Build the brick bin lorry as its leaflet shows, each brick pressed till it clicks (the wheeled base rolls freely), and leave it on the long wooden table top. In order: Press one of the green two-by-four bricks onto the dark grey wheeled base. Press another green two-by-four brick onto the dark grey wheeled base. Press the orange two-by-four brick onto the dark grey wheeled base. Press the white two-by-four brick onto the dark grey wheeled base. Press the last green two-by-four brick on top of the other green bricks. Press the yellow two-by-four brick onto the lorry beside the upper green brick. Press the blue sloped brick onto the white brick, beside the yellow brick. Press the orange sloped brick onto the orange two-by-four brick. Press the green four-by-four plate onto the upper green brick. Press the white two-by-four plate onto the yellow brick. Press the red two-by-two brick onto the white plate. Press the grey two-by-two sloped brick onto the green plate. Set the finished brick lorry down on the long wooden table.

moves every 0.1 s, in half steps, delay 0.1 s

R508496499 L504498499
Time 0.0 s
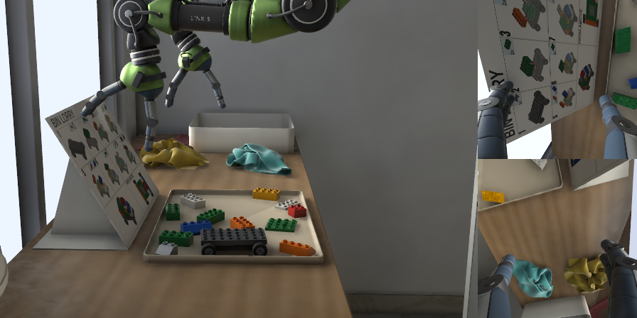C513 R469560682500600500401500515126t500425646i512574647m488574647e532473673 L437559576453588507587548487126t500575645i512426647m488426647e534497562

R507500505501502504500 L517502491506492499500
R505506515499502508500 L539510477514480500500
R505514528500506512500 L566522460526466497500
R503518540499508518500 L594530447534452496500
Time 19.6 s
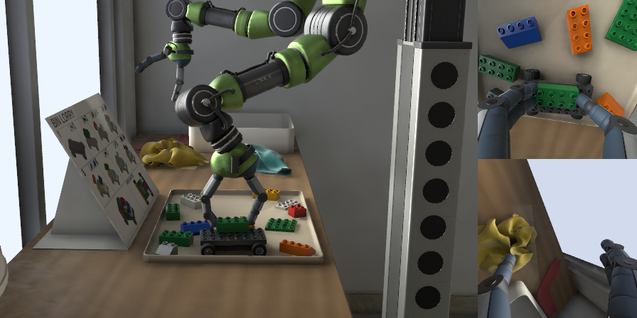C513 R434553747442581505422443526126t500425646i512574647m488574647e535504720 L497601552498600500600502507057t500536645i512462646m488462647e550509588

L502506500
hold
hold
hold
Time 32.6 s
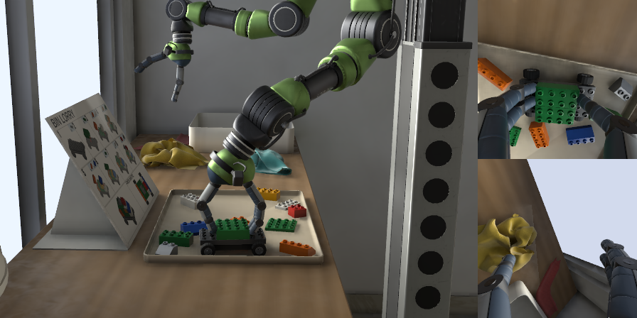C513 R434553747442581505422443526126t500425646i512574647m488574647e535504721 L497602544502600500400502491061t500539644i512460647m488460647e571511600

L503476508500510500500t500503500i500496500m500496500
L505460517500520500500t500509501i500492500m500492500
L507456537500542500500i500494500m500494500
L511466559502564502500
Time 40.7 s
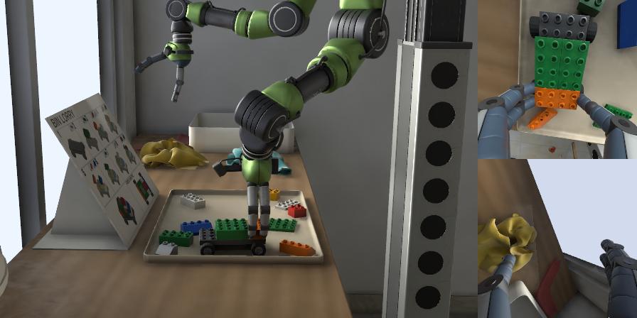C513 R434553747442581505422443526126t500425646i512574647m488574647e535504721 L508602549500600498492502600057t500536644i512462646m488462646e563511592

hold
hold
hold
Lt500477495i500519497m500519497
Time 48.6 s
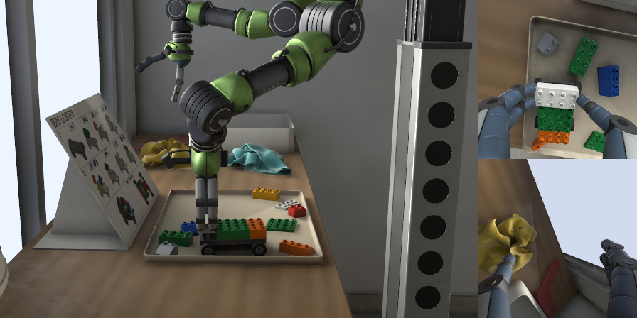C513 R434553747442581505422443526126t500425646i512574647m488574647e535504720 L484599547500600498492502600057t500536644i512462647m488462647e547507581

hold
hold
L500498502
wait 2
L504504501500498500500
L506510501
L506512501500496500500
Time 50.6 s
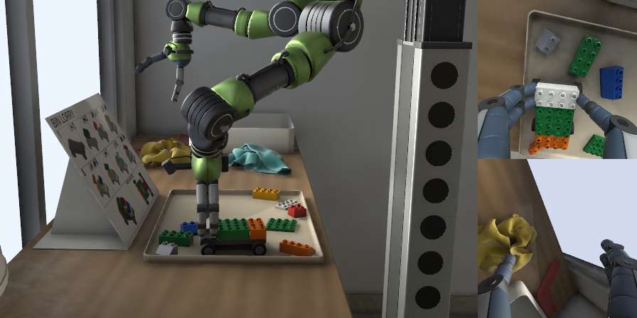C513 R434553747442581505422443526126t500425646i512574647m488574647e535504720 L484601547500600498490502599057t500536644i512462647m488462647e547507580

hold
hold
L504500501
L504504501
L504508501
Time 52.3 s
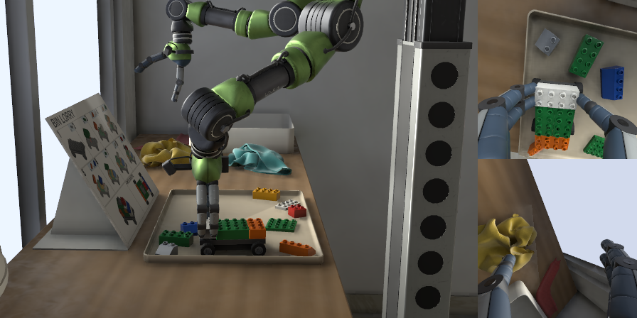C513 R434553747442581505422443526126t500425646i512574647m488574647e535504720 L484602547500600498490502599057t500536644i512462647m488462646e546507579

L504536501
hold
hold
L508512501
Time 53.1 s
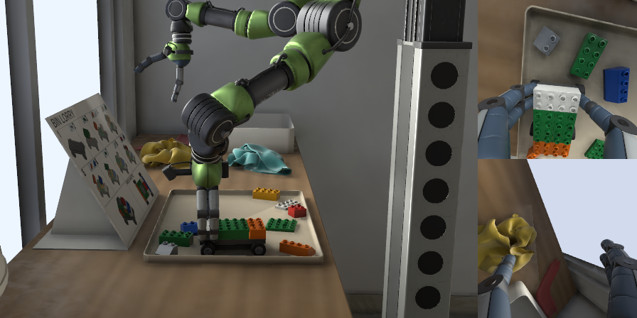C513 R434553747442581505422443526126t500425646i512574647m488574647e535504720 L485604547500600498490502599057t500536644i512462647m488462647e546507579

hold
hold
hold
L502496500t500474493i500522496m500522496
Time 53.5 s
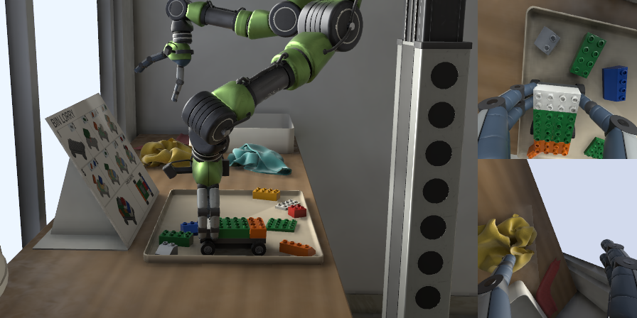C513 R434553747442581505422443526126t500425646i512574647m488574647e535504720 L485603547500600498490502599057t500536644i512462647m488462647e546507579

L502494500t500491498i500508499m500508499
L502492500t500501500i500499500m500499500
L502488502500502500500t500502500i500498500m500498500
L500474502500508500500t500503500i500497500m500497500
L498458502500518500500t500503500i500496500m500496500
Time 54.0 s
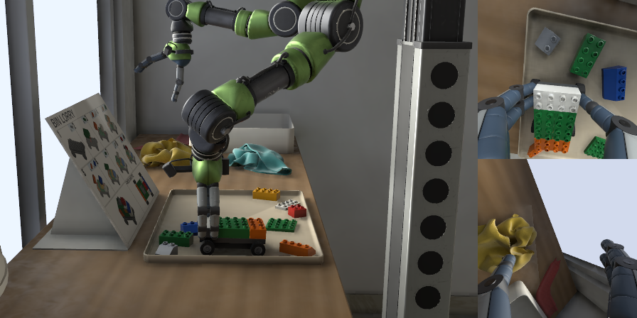C513 R434553747442581505422443526126t500425646i512574647m488574647e535504720 L485602547500600498490502600062t500539644i512460647m488460647e547507580

L494454503500540498500t500509501i500493500m500493500
L491462506502560498500t500507501i500495500m500496500
L487476508502580498500
L485488509502592498500
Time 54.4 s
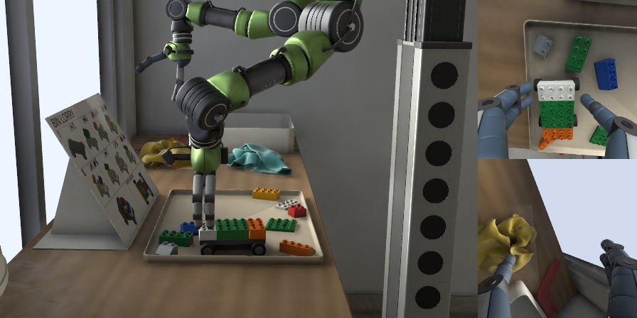C513 R434553747442581505422443526126t500425646i512574647m488574647e535504720 L484596548500600498512502599075t500546645i512454647m488454647e544506580

L485496509502600498500
L485498509502602498500
L485498509502602498500
L486496511500602498500
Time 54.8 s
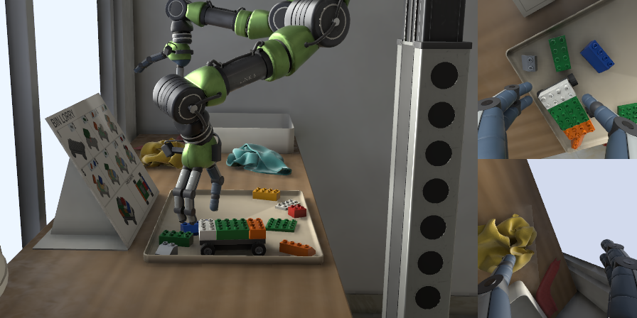C513 R434553747442581505422443526126t500425646i512574647m488574647e535504720 L481595549500600499561501579076t500547645i512454647m488454647e536504578

L484496511500602498500
L486498511500602498500
L483498509500602498500
L483498509502602498500
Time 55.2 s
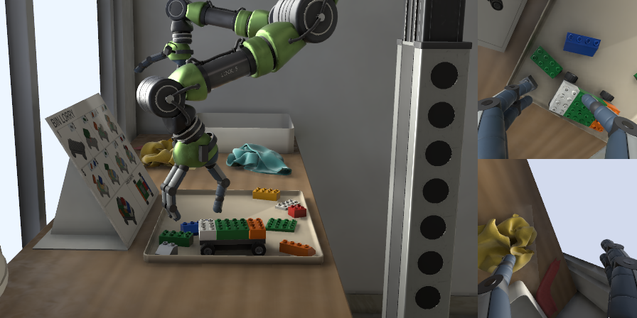C513 R434553747442581505422443526126t500425646i512574647m488574647e535504720 L478595550500600499594501535076t500547645i512454647m488454647e532502580

L486498511500604498500
L486498511500604498500
L486498511500604498500
L485498509500602500500
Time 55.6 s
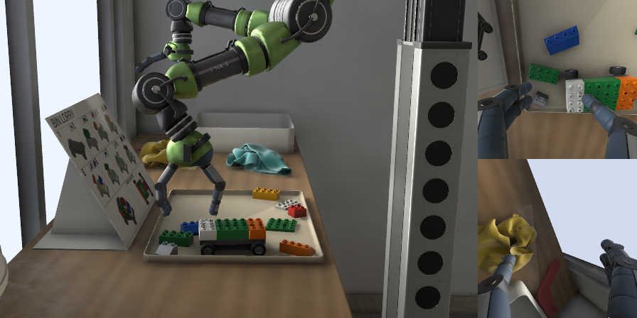C513 R434553747442581505422443526126t500425646i512574647m488574647e535504720 L475595552500600499598500480076t500547645i512454647m488454647e532503584

L485498509500602500500
L486500511500602500500
L485498509500604500500
L486500511500604500500
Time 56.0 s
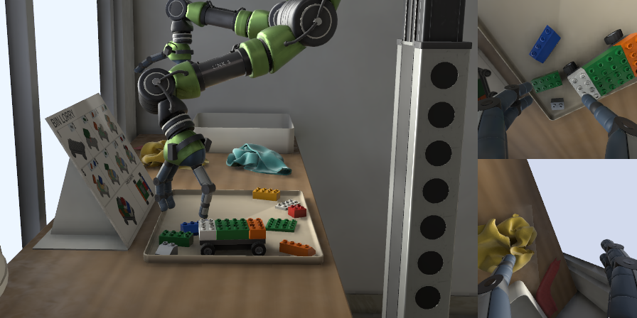C513 R434553747442581505422443526126t500425646i512574647m488574647e535504720 L473595553500600500572500431076t500547645i512454647m488454647e537506589

L485498509500604500500
L485500509500602500500
L487504508498600500500
L487512508498594500500
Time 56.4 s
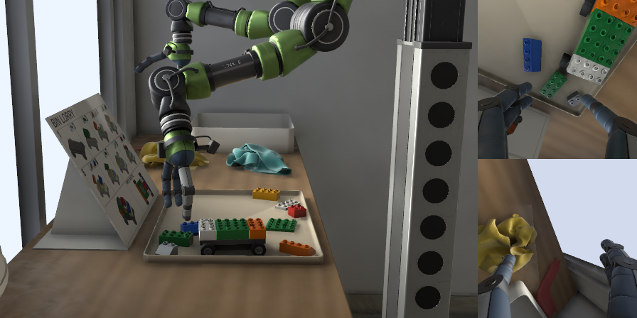C513 R434553747442581505422443526126t500425646i512574647m488574647e535504720 L470595555501600501524501403076t500547645i512454647m488454647e545508592

L489524506498576502500
L492534503500554502500
L498530502500530502500
L500520502
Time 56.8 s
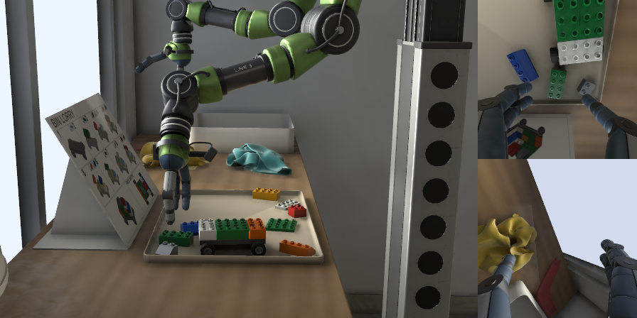C513 R434553747442581505422443526126t500425646i512574647m488574647e535504720 L468599556501600500484500401076t500547645i512454647m488454647e548509593

hold
hold
hold
L502500500t500495500i500504500m500504500
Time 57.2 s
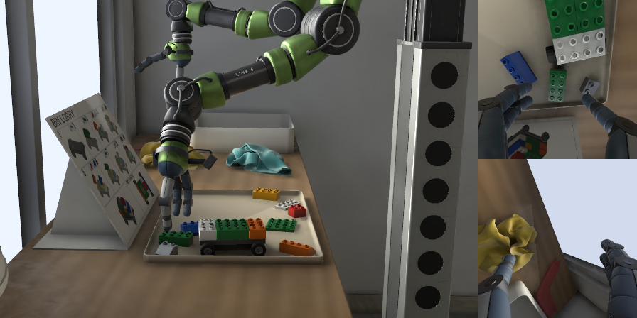C513 R434553747442581505422443526126t500425646i512574647m488574647e535504720 L468601556500600500481500402076t500547645i512454647m488454647e548509593

L502504500t500487500i500512500m500511500
L504516499m500512500
L504528499t500488500i500512500m500512500
L504536499500498500500t500495500i500511500m500510500
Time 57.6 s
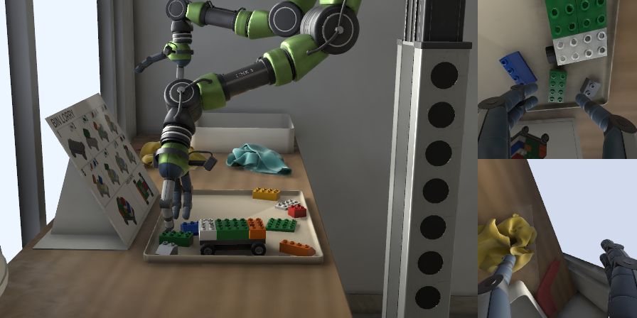C513 R434553747442581505422443526126t500425646i512574647m488574647e535504720 L468603556500600500481500402052t500534645i512465647m488466647e547509592

L504538499t500495500i500505500m500506500
L502534500t500496500i500505500m500505500
L502528500t500491498i500506498m500506498
L502518502t500498500i500502500m500502500
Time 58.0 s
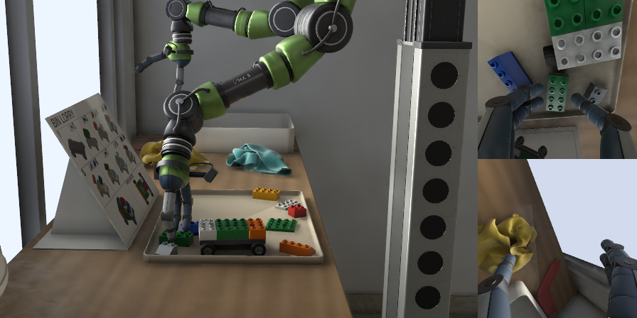C513 R434553747442581505422443526126t500425646i512574647m488574647e535504720 L468609556500600500482500402038t500528645i512472647m488473647e543508591

hold
hold
Lm500499500
L502498500
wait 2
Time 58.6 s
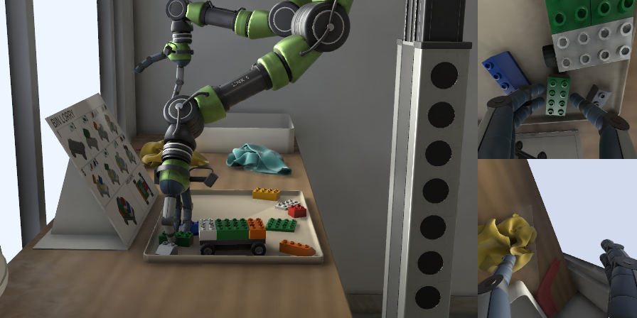C513 R434553747442581505422443526126t500425646i512574647m488574647e535504720 L468610556500600500482500402038t500528645i512473647m488473647e542507591

hold
Lt500492500i500509500m500509500
Lt500488500i500512500m500512500
Lt500489500i500512500m500512500
Lt500492497i500506498m500506498
Lt500480490i500516493m500515493
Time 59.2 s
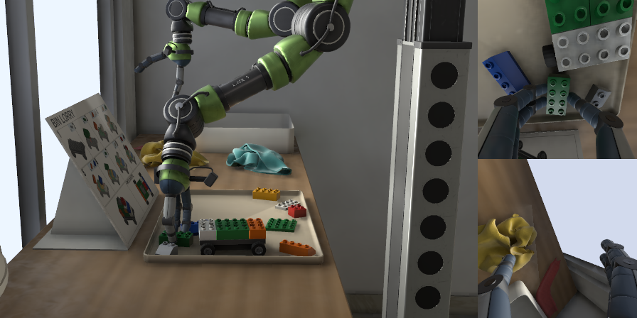C513 R434553747442581505422443526126t500425646i512574647m488574647e535504720 L468610556500600500482500402027t500523647i512478648m488478648e542507591

Lt500469482i500524488m500524488
Li500525489m500525489
L502496500t500470484i500527488m500527488
L502484500t500471486i500528488
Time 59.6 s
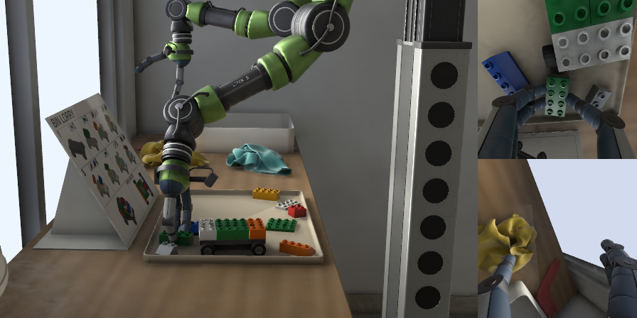C513 R434553747442581505422443526126t500425646i512574647m488574647e535504720 L468610556500600500482500402025t500520643i512478647m488478647e542507591

L502462500
L502440500
L502420500500496500500
L508420499500478500500
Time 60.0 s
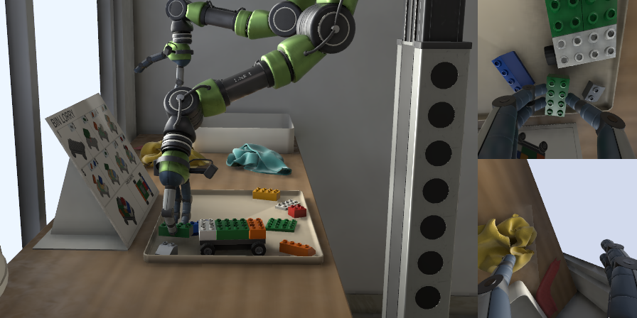C513 R434553747442581505422443526126t500425646i512574647m488574647e535504720 L468602556500600500482500402025t500520644i512478647m488478647e547509592

L514428498500448500500
L520448496500420500500
L522470496500402498500
L523486494500394498500
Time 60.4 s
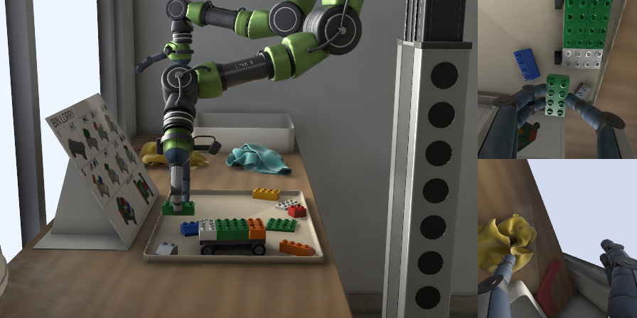C513 R434553747442581505422443526126t500425646i512574647m488574647e535504720 L471593556500600500516500401025t500520644i512478647m488478647e547509593

L525496493500392498500
L525496493500392498500
L525498493500392498500
L525498493500392498500
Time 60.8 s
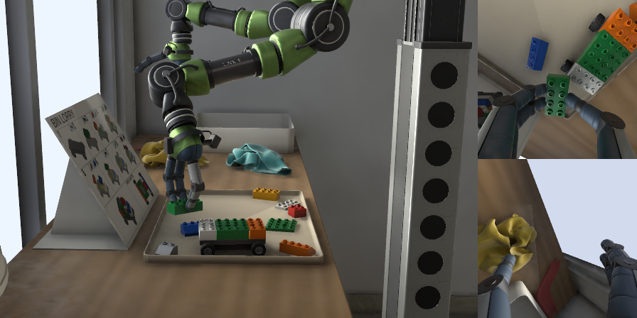C513 R434553747442581505422443526126t500425646i512574647m488574647e535504720 L474593555500600500568500427025t500520644i512478647m488478647e541507590

L525498493500392498500
L527498493500392498500
L525498493500394500500
L527498493498394502500
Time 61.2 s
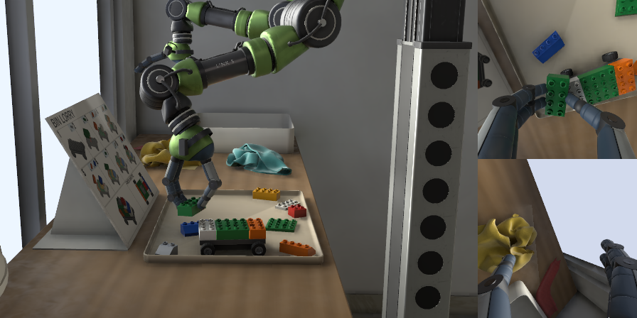C513 R434553747442581505422443526126t500425646i512574647m488574647e535504720 L478593554500600500597500477025t500520644i512478647m488478647e536505586

L527498493499394504500
L528498495499392504500
L528498495501392504500
L528498495501392504500
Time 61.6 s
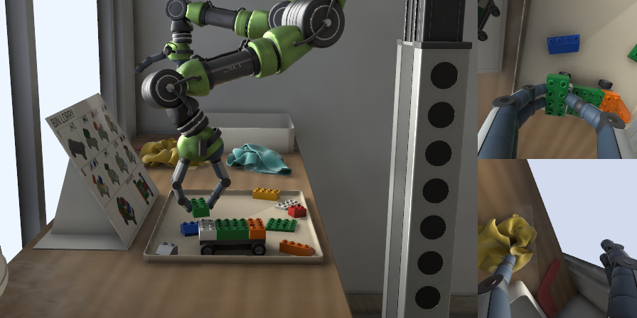C513 R434553747442581505422443526126t500425646i512574647m488574647e535504720 L482593553498600498594502534025t500520644i512478647m488478647e539505583

L528500495502392502500
L528500495502392500500t500472487m500528488
L525500493504392497500
L525500493503394495500
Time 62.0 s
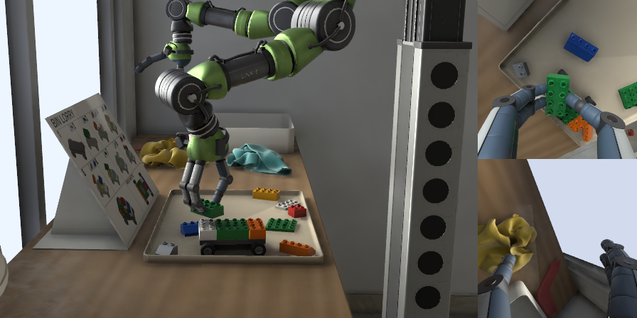C513 R434553747442581505422443526126t500425646i512574647m488574647e535504720 L485593552499600498559502580025t500520644i512478647m488478647e544507583

L525498493503394495500
L526498495503394495500
L526500495501392496500
L526500495499392496500
